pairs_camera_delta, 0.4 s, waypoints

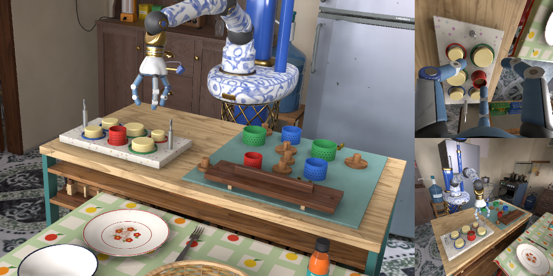R -179 -113 1620, -8 97 22, -70 10 -70, 72, tips 0 -44 146, 38 22 147, -38 22 147. Base. Camera 698, 6 -92 -38

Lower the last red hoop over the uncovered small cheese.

position x=+135 y=+47 z=-19 rotation rx=+2.2 ry=-6.7 rz=-1.7 grip=-1 thumb thumb_x=+0 thumb_y=-1 thumb_z=+0 index index_x=+0 index_y=+0 index_z=+0 middle middle_x=+0 middle_y=+0 middle_z=+0 | base forward=+0 left=+0 turn_left=+0.0
